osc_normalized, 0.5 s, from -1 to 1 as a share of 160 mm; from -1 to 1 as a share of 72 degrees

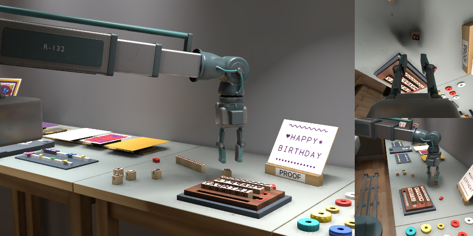R 604 -310 71, -1 0 -100, 81 -59 0, 33. Base. Camera -537 -1039 381, 77 61 -15, 62 -78 0

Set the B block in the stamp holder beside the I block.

[0.110, 0.104, -0.077, 0.000, -0.002, -0.060, 0.31, 0.000, 0.000, 0.000]
